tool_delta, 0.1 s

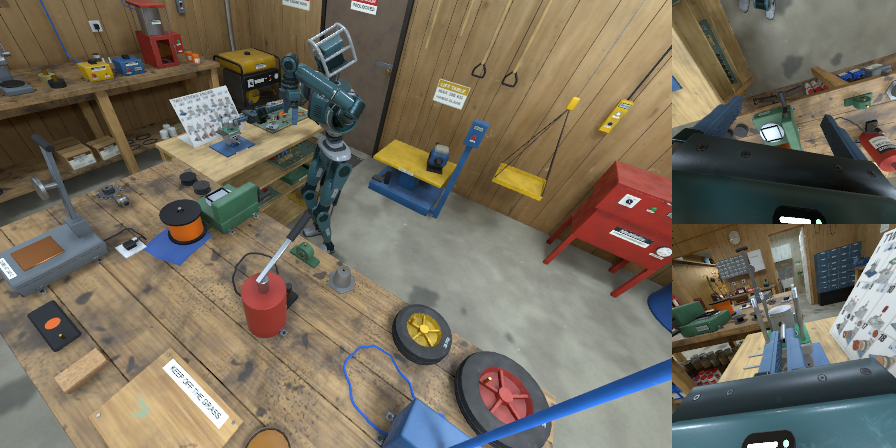R -543 867 1798, -57 -1 -82, -82 0 57, 8. L -139 536 1207, 0 100 0, 42 0 -91, 110. Base. Camera 1887, 8 69 72, 99 -12 0

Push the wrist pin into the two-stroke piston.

R500500503500500500492 L500500500 B500500500
